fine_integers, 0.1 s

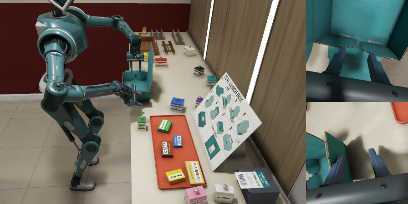R 457 -261 897, 56 48 -67, 0 -81 -58, 47. L 439 97 902, 2 -1 -100, -100 0 -2, 44. Base. Camera 423 -1437 1678, 7 83 -56, 100 -7 2
45731,-26097,89702,-24242,2449,-7401,4677,43906,9653,90218,-22124,22175,-336,4440,0,0,0

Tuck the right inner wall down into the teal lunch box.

45892,-23448,91259,-24251,2459,-7377,4680,44093,9914,88844,-22164,22168,-50,4613,-5,-8,0
